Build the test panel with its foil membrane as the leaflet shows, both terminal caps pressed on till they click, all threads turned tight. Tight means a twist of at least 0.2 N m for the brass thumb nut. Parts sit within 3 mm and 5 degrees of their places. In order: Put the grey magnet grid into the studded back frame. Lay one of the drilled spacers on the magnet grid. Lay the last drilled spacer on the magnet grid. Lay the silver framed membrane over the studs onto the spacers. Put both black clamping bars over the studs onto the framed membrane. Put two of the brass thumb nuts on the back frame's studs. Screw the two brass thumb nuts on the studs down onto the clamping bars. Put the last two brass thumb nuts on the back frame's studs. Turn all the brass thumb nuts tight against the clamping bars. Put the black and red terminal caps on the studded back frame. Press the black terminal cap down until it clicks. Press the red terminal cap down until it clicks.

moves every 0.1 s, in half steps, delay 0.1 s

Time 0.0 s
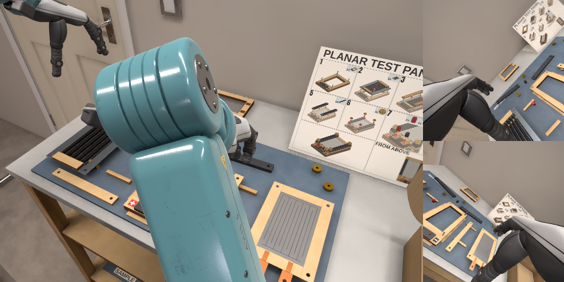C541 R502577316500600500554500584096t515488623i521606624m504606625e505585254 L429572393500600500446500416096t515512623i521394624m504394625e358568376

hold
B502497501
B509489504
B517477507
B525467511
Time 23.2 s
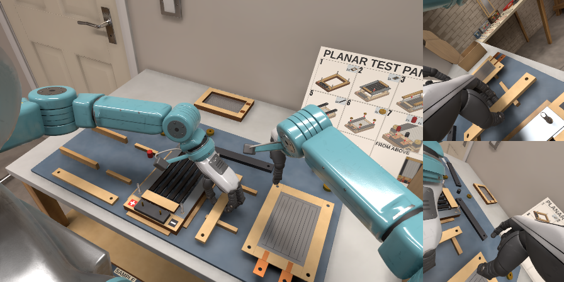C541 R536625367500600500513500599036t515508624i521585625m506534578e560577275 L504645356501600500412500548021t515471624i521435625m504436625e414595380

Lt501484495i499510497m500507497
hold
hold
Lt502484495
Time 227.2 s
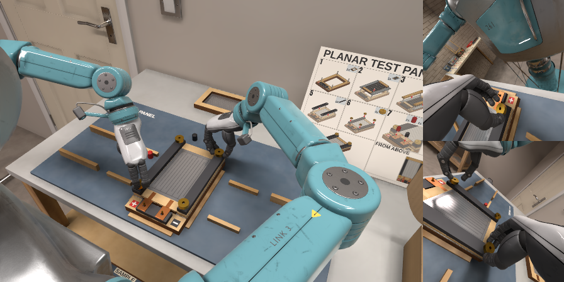C541 R504636391501600499427501568018t514530624i524564626m506563625e544581308 L455631364500600501435499576029t514475624i524432625m507431625e371567390

R498498499501566503500i499492497m500495498 L501500498498428499500
R498498499499560502500e504482495 L500500500500436500500e497428483
R497498501499558502500 L498500499500438500500e501434483
R497498501500556500500 L499498497498442499500e498468490
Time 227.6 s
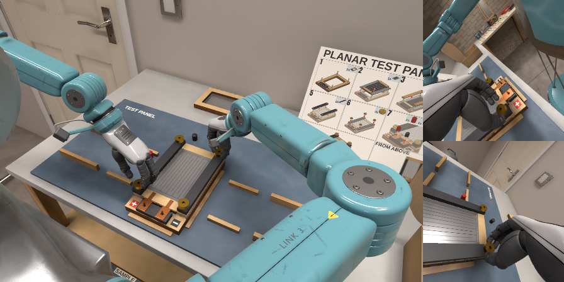C541 R504636391500600500466501594016t514531624i525563625m506562624e546576305 L455631364499600501406499533032t515476624i524430625m507430625e369553387

R497498501500554500500 L501500498498442499500
R497498501500554500500 L501500503500442500500
R498498499500564500500 L502500501500430500500
R497500501500580500500e468496536 L502500501500412500500
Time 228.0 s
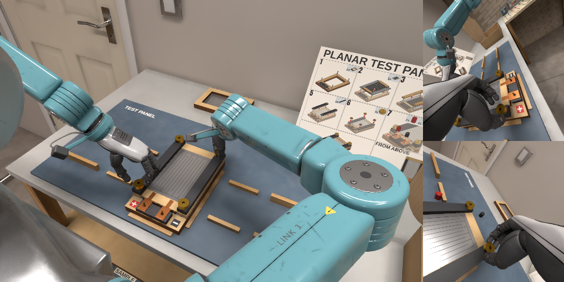C541 R504636391500600500505500600016t514531624i525563625m506562624e545576308 L455631363499600500400499492032t515476624i524430625m507430625e369556388

R497500501500592500500 L502498501501400498500
R497498501500598500500t505513496 L502498501501394498500
R499498502500598500500e436504559 L502502501501396498500e608510498
R498498504498598499500 L502506501500400500500
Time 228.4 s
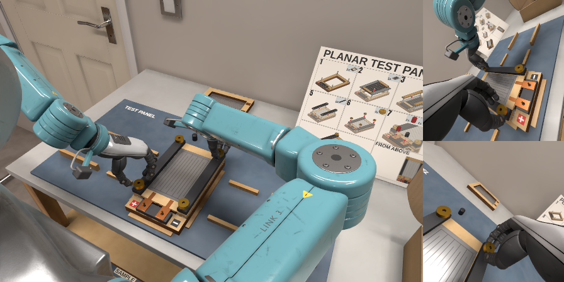C541 R504636390500600500557500582016t513531624i525563625m506562624e538576315 L455631363500600500423499436032t515476624i524429625m507430625e380559389

R498498504498600499500 L500514500502416501500
R498498504498600499500t506514497 L500524500502438501500e571520488
R499498502501600498500e415512548 L500524500502464501500
R499498502501600498500
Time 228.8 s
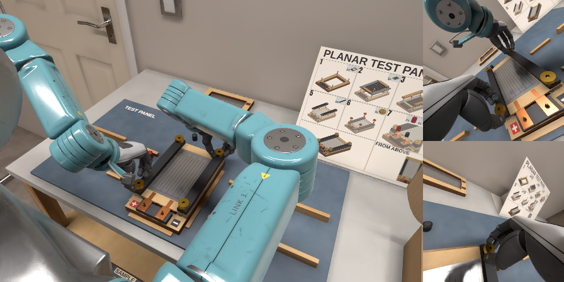C541 R504636391500600500598500518017t513530624i524562625m506561624e519579328 L456634363500600501476501403032t515476624i524429625m507430625e401563387

R499500502498576499500e427506531
R499500502497538501500
Rt507514496i498494499 L500500500
hold
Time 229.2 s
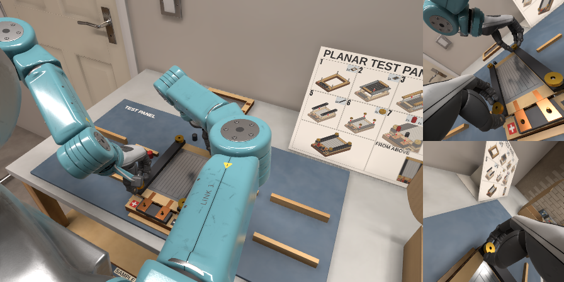C541 R503636391500600500597500476016t513531624i525562625m506562624e510580332 L455635363500600501479501402032t515476624i524429625m507430625e401564387

hold
hold
hold
L501502503
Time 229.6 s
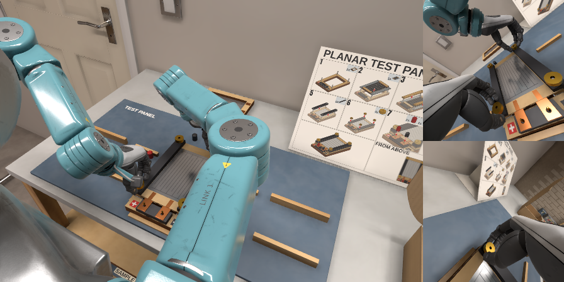C541 R503636391500600500597500476017t514531624i524563626m506562624e510580332 L455635363500600501479501402032t515476624i524429625m507430625e401564387

L501504503
hold
hold
Rt506513496 Lm500501500
R502500501500498500500t503506498i500496499m500498499 L500500500498502499500t501496500i500506500m500505500
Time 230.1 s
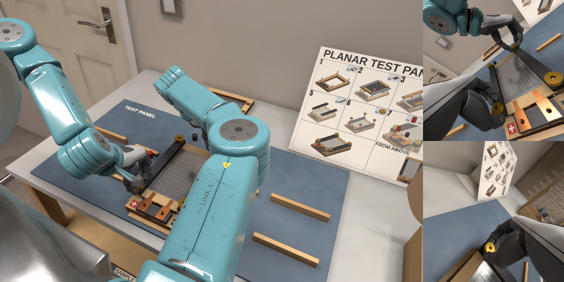C541 R503636391500600500597500476017t514531624i524563626m506562624e510580332 L455636364500600501479501402032t515476624i524429625m507430625e401564387

R502496501500492500500t500499500i500501500m500501500 L503500499498504499500t501493500i500510500
R501486503497472501500e525474489 L502500501500508500500t500496500i500505500m500505500
R502478501497446501500t500499500i500502500m500502500e546460481 L500500500500512500500t500497500i500505500m500505500
R501480498497422501500t500499500i500502500m500502500e567460468 L500500500500522500500t500501500i500501500m500501500
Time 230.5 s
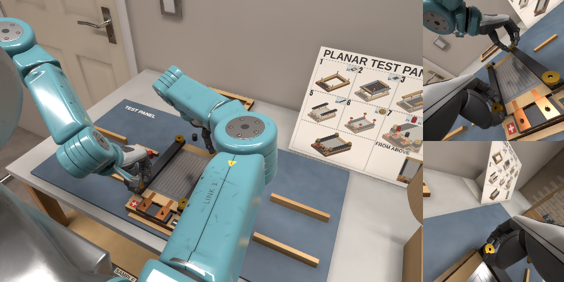C541 R504633391501600501600499496020t514529625i524564626m506563625e515575330 L456636363500600500473500404021t515472624i524437625m507436626e400564387

R501488498497406501500t500497500i500504500m500504500 L500500500500536500500t500496499i499503499m499501499
R501494498497398501500t501494500i500506500m500506501 L500500500499562502500t501491498i499504499m499503498
R501496498500396500500t501495500i500504500 L499500502499584502500t501488497i499506498m499505498e411484513
R498500499500396500500 L497500501500596500500
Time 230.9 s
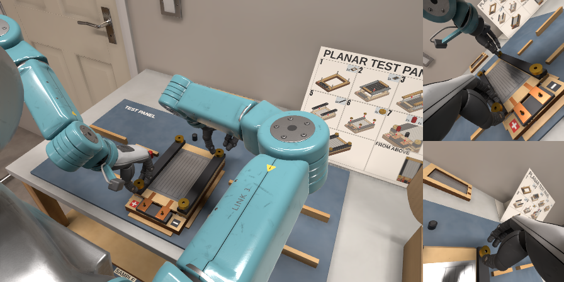C541 R504632391501600500578500562031t515524625i524570626m506569625e531571320 L456636363499600500437499422018t516471624i524439625m506437625e388562389

R498500499499396502500t500499500 L497500501501598498500t499488496i499506498m500505498e403482501
R500502500499396502500 L499500502500598500500t499488497
R502500501499400502500 L499500502500596500500t498489497i499507498
R502500501501424503500 L498500504498574499500
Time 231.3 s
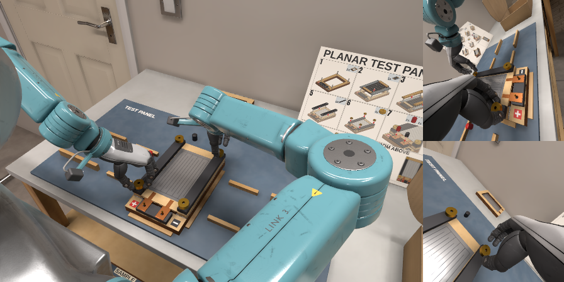C541 R504632390501600499515501599032t515523625i524570626m506570625e544571309 L455636363499600501402499481017t516470624i524439625m506437625e372557388

R501500503501450503500 L500500504498550499500e501460487
R501500503500462500500 L501500503498536499500
R501500503500464500500 L499500502500534500500
R502502501500464500500 L498500504500534500500
